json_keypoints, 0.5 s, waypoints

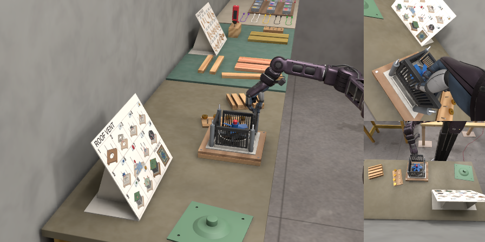R 493 -447 181, -10 3 -99, 94 32 -9, 3, tips 17 29 106, 15 46 104, 3 43 102, -8 34 56, -17 33 50. Base. Camera 373 1322 951, 21 -88 -43, -97 -24 2
{"arm": {"points": [505.5, -450.4, 300.4, 482.6, -450.8, 182.0, 504.3, -443.4, 180.0], "thumb": [16.6, 29.0, 105.6], "index": [15.2, 46.3, 104.2], "middle": [3.1, 42.8, 101.9], "ring": [-8.4, 33.7, 56.0], "little": [-17.4, 32.9, 49.9]}, "base": [0.0, 0.0, 0.000]}

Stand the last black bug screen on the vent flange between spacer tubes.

{"arm": {"points": [505.3, -450.3, 264.0, 484.1, -450.4, 145.5, 502.9, -443.9, 143.8], "thumb": [15.5, 53.1, 95.7], "index": [16.9, 33.9, 98.8], "middle": [4.0, 34.7, 97.1], "ring": [-8.5, 34.2, 55.5], "little": [-17.4, 32.4, 50.3]}}
